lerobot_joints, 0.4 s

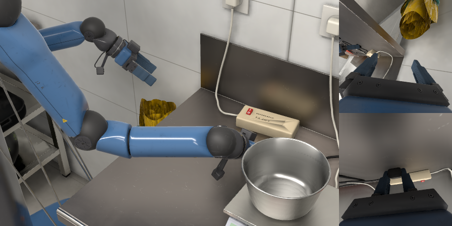R joints 14 19 75 42 -67 -63, 660 -220 20, 56 50 -66, -66 75 0, 33. L joints -20 -27 135 -3 -59 20, 408 106 89, 71 -22 -67, 9 97 -22, 94. Torso joints 705. Camera 335 -1209 962, 7 78 -62, 99 -13 -5
{"right_j1.pos": 14.3, "right_j2.pos": 18.5, "right_j3.pos": 74.8, "right_j4.pos": 42.1, "right_j5.pos": -67.5, "right_j6.pos": -63.3, "right_grip.pos": 35, "left_j1.pos": -20.0, "left_j2.pos": -27.5, "left_j3.pos": 134.5, "left_j4.pos": -2.7, "left_j5.pos": -59.0, "left_j6.pos": 20.4, "left_grip.pos": 100, "t1.pos": 704.9}

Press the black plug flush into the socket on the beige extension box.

{"right_j1.pos": 13.6, "right_j2.pos": 18.0, "right_j3.pos": 82.6, "right_j4.pos": 39.4, "right_j5.pos": -71.7, "right_j6.pos": -56.4, "right_grip.pos": 0, "left_j1.pos": -19.9, "left_j2.pos": -27.5, "left_j3.pos": 134.6, "left_j4.pos": -2.7, "left_j5.pos": -58.9, "left_j6.pos": 20.4, "left_grip.pos": 100, "t1.pos": 705.0}
